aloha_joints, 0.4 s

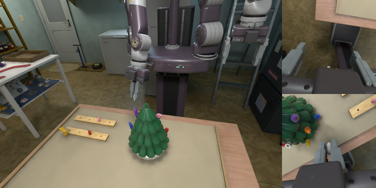R joints -23 6 33 116 -46 17 83, 389 -102 1040, 28 -12 -95, -30 -95 3, 12. L joints 27 -12 13 128 0 52 -27, 270 293 1175, 0 -1 -100, 0 -100 1, 94. Torso joints 803. Base. Camera 880 110 1404, -78 -29 -56, -30 95 -7
[0.463, -0.218, 0.226, 2.236, 0.006, 0.903, -0.467, 1.00, -0.396, 0.108, 0.583, 2.023, -0.803, 0.300, 1.451, 0.13, 0.803, 0.000, 0.000, 0.000]

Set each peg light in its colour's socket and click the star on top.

[0.464, -0.218, 0.226, 2.236, 0.008, 0.903, -0.470, 1.00, -0.700, 0.135, 0.701, 1.801, -0.842, 0.458, 1.818, 0.00, 0.803, 0.000, 0.000, 0.000]
